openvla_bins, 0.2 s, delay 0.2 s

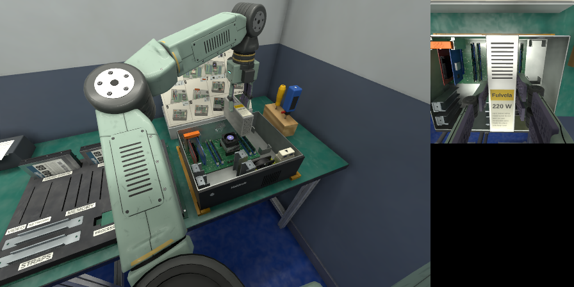R 81 -136 601, -1 72 69, 93 -25 27, 40. Base. Camera 512, 0 -72 -69

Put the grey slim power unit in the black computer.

156 132 148 128 128 128 54 128 128 128
